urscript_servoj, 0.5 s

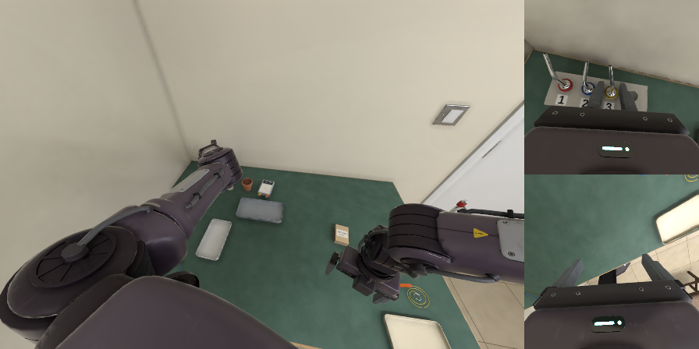R joints 123 18 -129 123 -51 13 -172, 368 -73 191, 0 0 -100, 0 -100 0, 110. L joints 76 15 119 45 24 -17 61, 641 651 82, 60 38 -71, 54 -84 1, 28. Torso joints 794. Base. Head 33 43. Camera 126 47 711, 61 40 -68, 55 -84 0
servoj([2.1485, 0.3226, -2.2460, 2.1461, -0.8980, 0.2225, -3.0010]) # right
rq_move(0) # right
servoj([1.3325, 0.2566, 2.0714, 0.7882, 0.4226, -0.2931, 1.0666]) # left
rq_move(190) # left
set_torso([0.794])
set_base([0.000, 0.000, 0.0000])
set_head([0.5777, 0.7499])

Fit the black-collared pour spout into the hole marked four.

servoj([1.4375, 0.1037, 2.0261, 1.1171, 0.4779, -0.4182, 0.9924]) # left
rq_move(169) # left
set_base([0.000, 0.000, -0.0004])
set_head([0.5791, 0.7525])
